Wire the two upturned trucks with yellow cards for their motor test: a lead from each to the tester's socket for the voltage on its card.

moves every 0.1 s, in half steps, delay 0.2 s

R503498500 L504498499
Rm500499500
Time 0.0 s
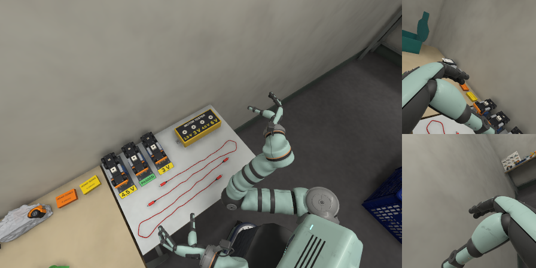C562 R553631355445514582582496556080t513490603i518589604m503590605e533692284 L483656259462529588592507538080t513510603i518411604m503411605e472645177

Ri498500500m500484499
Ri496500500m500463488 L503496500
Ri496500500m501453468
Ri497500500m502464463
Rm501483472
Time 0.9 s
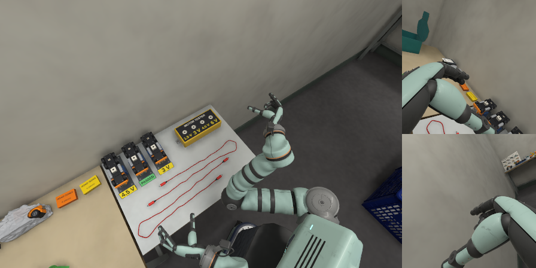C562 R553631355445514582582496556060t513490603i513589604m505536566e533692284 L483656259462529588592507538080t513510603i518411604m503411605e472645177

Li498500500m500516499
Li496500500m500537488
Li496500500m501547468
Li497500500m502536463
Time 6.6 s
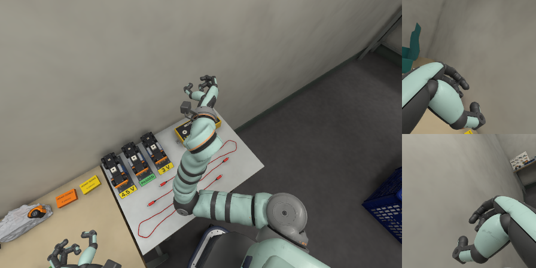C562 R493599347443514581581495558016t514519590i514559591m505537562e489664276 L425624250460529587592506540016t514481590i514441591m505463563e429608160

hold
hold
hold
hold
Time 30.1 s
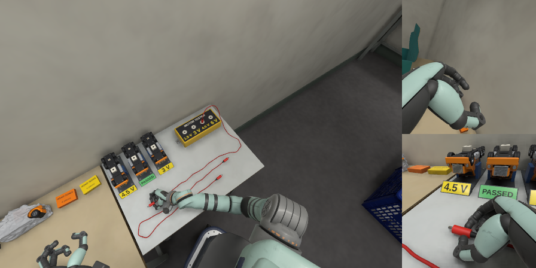C562 R443739285440568457444503583007t514521591i516544592m506537562e556717278 L422624250460529587592507540016t514481590i514441591m505463563e424608159

Rt502519490i504485488
Rm500500497
hold
R502488499i504484487m500500498
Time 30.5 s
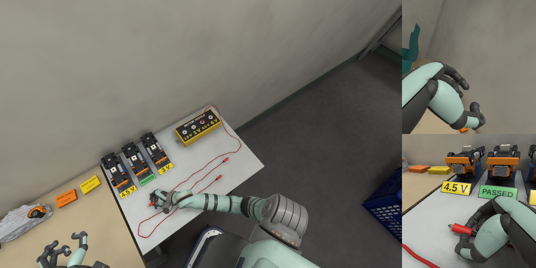C562 R443739285440568457444503583003t515525590i516544591m506538559e556717278 L422624250460529587592507540016t514481590i514441591m505463563e424608159

R502476499t502516491m500500498
R500458500
R500450500t501514492i503485488m500500498
R503466500i504484488m500500498
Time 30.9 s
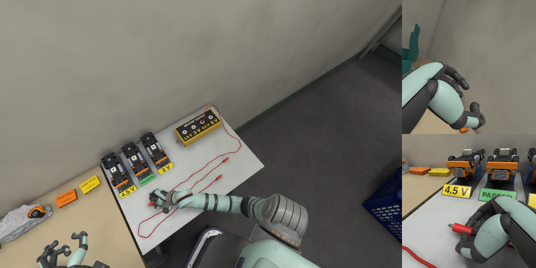C562 R443736285440568457444503583003t515526591i516545592m506538557e556717278 L422624250460529587592507540016t514481590i514441591m505463563e424608159

R503486500t501517490i504482486m500500498
Rt502519488i504480483m500500498
Rt503521486i506479481m500500498
Rt503522485i505478480
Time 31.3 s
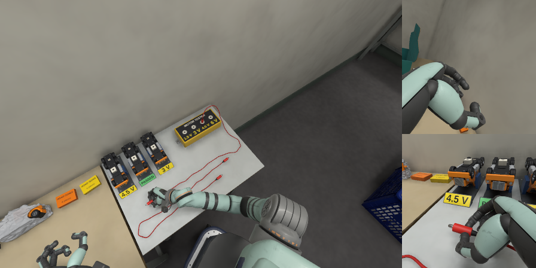C562 R443730286440568457444503583003t514526591i516545592m506538555e555717278 L422624250460529587592507540016t514481590i514441591m505463563e424608159

R502496499
R502492499506496500500i506478480
R500486500513492500500
R496478501521488498500
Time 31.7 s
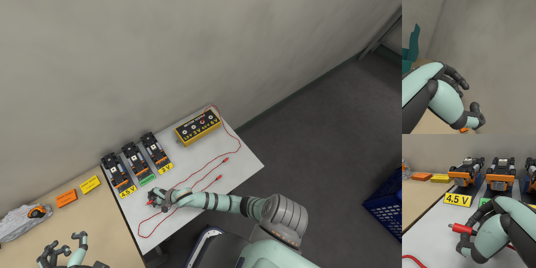C562 R443730285440568457444502582002t514527591i516545592m506538553e555717278 L422624250460529587592507540016t514481590i514441591m505463563e424608159

R493470504526484496500
R491468505529480497500t502518488i505480483m500500499
R487466506531480497500t502514491i504483487m500501498
R484466509530480495500t501510494i503486490e473478552
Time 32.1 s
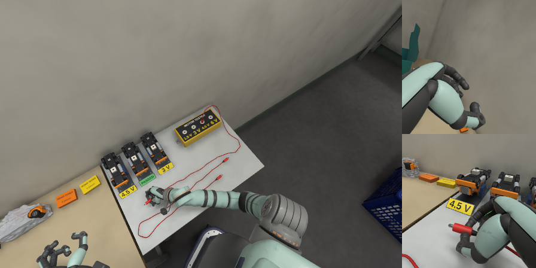C562 R441725286446576464435490575002t514527591i516546592m506538553e553715283 L422624250460529587592507540016t514481590i514441591m505463563e424608159

R482468510530480495500t501508495i503488492
R479468512531480497500m500500501
R478468514529480497500
R476468515529480497500
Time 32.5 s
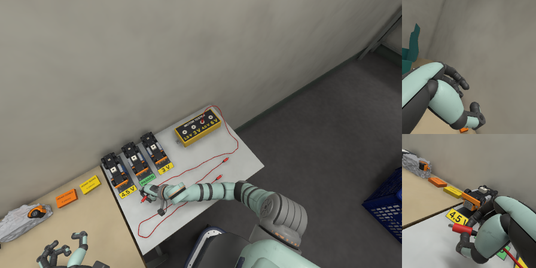C562 R437719289453585475424476560003t514526591i516545592m506539551e547711294 L422624250460529587592507540016t514481590i514441591m505463563e424608159

R475470516531480497500
R471472519531480497500
R470472517529480497500
R470472520530480495500
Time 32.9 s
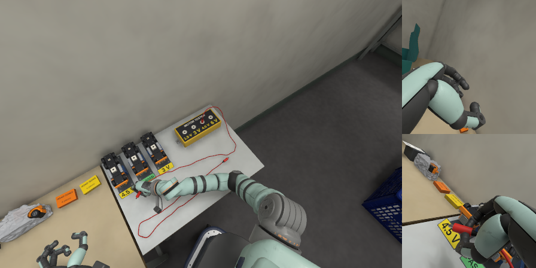C562 R432713293459590490415466540003t514526590i516545592m506539552e540704303 L422624250460529587592507540016t514481590i514441591m505463563e424608159

R470474520531480497500
R468476521530480498500
R468476521530480495500
R467478520530480495500
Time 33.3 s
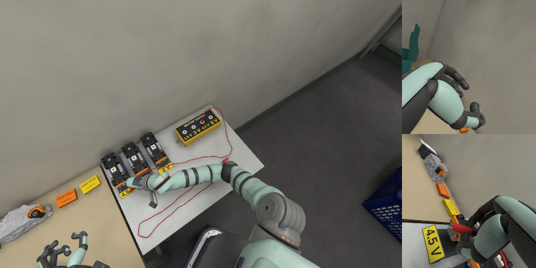C562 R424708298462592505410461518003t514526590i516545592m506539552e533696311 L422624250460529587592507540016t514481590i514441591m505463563e424608159

R467480523530480498500t501510494i503487490m500499500
R467482520530480498500t501509495i503488492
R468484521531480497500
R468486521530480495500
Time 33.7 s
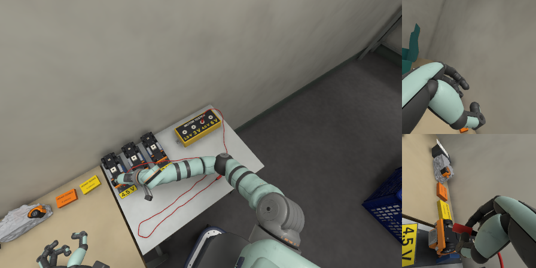C562 R416704304462590521407462494003t514526590i516545592m506538552e526686316 L422624250460529587592507540016t514481590i514441591m505463563e424608159

R470488520530480495500t501510495i503487491
R473490520531480497500
R473492520531480497500t500509495i502488492
R474494519529482497500
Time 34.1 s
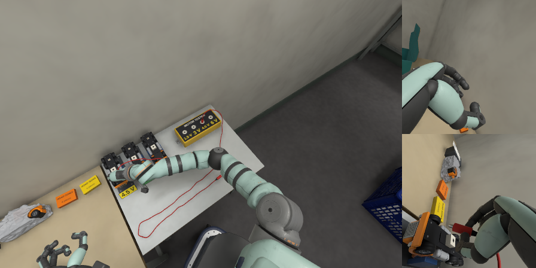C562 R409702309461584536409470472003t514526590i516545592m506538552e519677318 L422624250460529587592507540016t514481590i514441591m505463563e424608159

R476498518529482497500i502488492
R477502517531480497500
R479504515530480495500
R480508517526482496500
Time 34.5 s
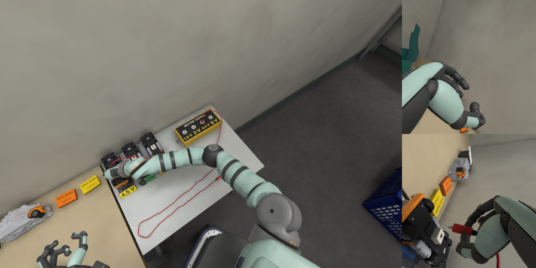C562 R402702315456575549414481453003t514526590i517545592m506538552e514670319 L422624250460529587592507540016t514481590i514441591m505463563e424608159

R481512518521484498500t502510495i502487491
R486514514516490500500t502509495i502488492
R491512508507496499500
R497504503t501509495
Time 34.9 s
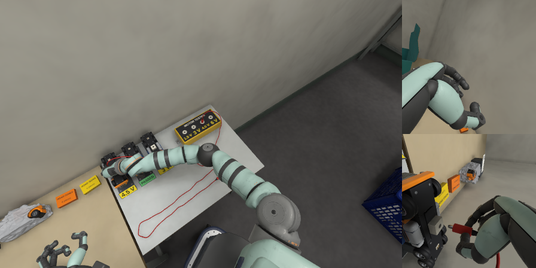C562 R397704319451566557421493439003t514526590i516545592m506538552e509665318 L422624250460529587592507540016t514481590i514441591m505463563e424608159

hold
R504496499501500502500
hold
hold
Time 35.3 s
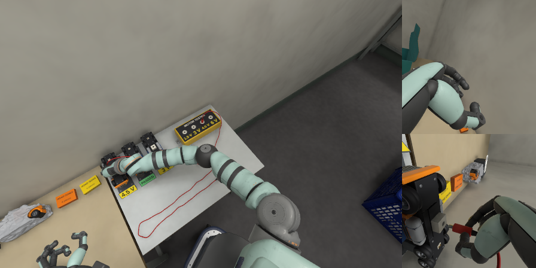C562 R396706320451565557421495438003t515526590i516545592m506538552e507665316 L422624250460529587592507540016t514481590i514441591m505463563e424608159

hold
hold
R503496497
R505496496
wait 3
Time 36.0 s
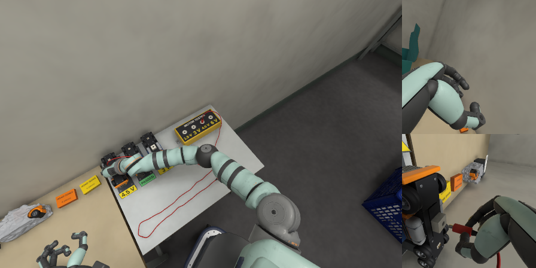C562 R396706320450565558422495438003t515526590i516545592m506538552e508666317 L422624250460529587592507540016t514481590i514441591m505463563e424608159

R499504498496500493500
R499510498495500488500
R502508499496500493500t500510495i503487491
R502504499t500509495i503488491
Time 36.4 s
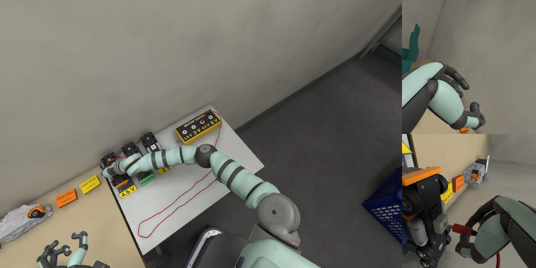C562 R396707320453567557421496438003t515526590i516545592m506538552e507665316 L422624250460529587592507540016t514481590i514441591m505463563e424608159

R503504497i503488492
R503506497
Rt501510495i503487491
R504502499t502513493i504485488
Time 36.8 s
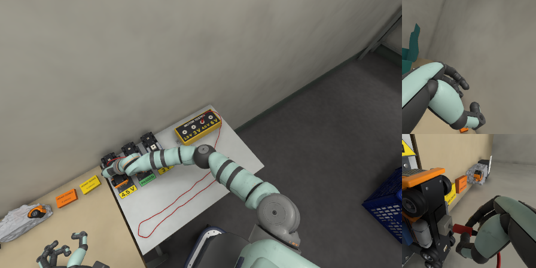C562 R396709320454569556421497438003t514526590i516545592m506538552e505664315 L422624250460529587592507540016t514481590i514441591m505463563e424608159

Rt502515491i504483486
Rt503518490i505481484
R503502500t504521487i506478481
R504508502t504522486i506478480
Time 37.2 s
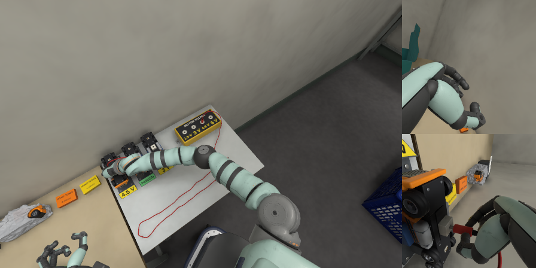C562 R396709320454569556421497438003t513526590i516545592m506538552e505664315 L422624249460529587592507540016t514481590i514441591m505463563e424608159

R504514505i506478479
R504518505
R504520505
R504520505
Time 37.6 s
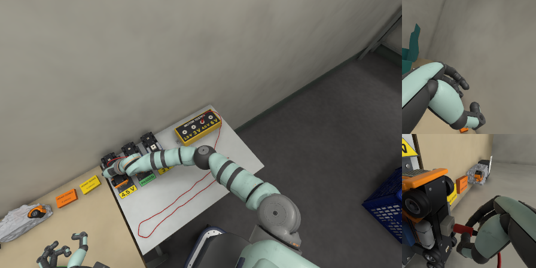C562 R396710320454569556421497438002t513527590i516546592m506538552e505664315 L422624249460529587592507540016t514481590i514441591m505463563e424608159

Rt505522485i506478480
hold
hold
R504502502
R502494499
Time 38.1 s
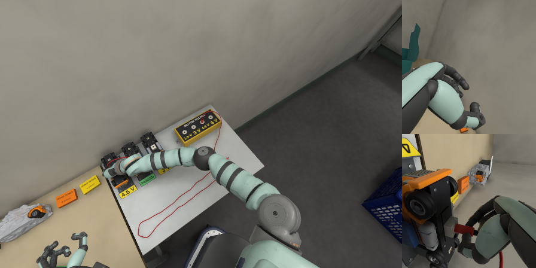C562 R396711320454569556421497438002t512527590i516546592m506538552e505665314 L422624249460529587592507540016t514481590i514441591m505463563e424609159

R502494499
hold
hold
Rt504518488i505480484
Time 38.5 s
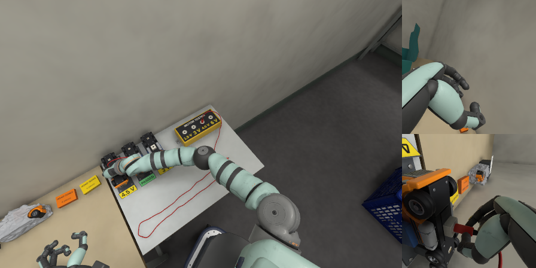C562 R396711320454569556421497438002t513527590i516546592m506538552e505665315 L422624250460529587592507540016t514481590i514441591m505463563e424608159

Rt503514493i503485490
Rt501505498i501494497
Rt500499500i499500500
Ri500501500
Rt500498499i500502499
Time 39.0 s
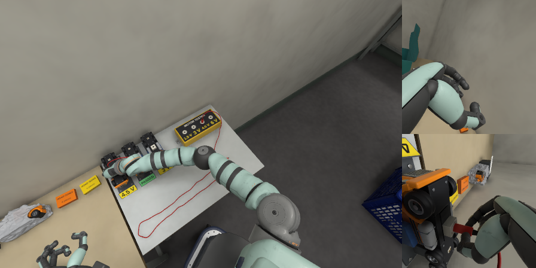C562 R396711320454569556421497438003t513526591i515546592m506538552e505665315 L422624249460529587592507540016t514481590i514441591m505463563e424608159

Rt500498499i500502499
Rt500495500i499507500m500500502
Rt499490500i498513500m500499505
Rt500493500i499510500m500500506
Rt501498500m500500505
